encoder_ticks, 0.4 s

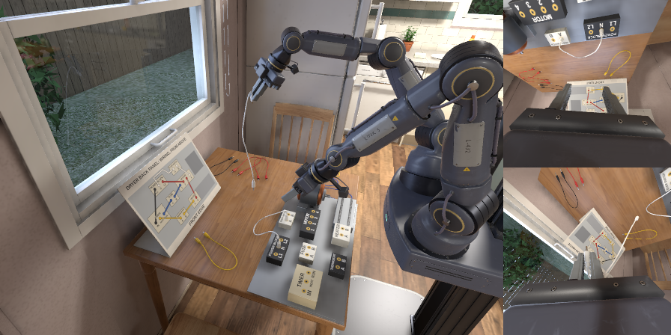R joints -19 47 3 44 -25 66 -34, 697 -70 466, 51 12 -85, -72 60 -35, 10. L joints -33 23 -31 124 -32 2 18, 485 162 261, 57 -14 -81, 25 97 1, 60. Torso joints 573. Base. Camera 363 881 837, 28 -78 -56, -94 -35 2
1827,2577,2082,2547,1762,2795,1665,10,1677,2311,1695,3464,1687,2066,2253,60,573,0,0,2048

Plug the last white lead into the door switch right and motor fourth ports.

1780,2536,2054,2464,1820,2958,1924,0,1734,2424,1860,3292,1718,2144,2235,60,573,0,0,2048
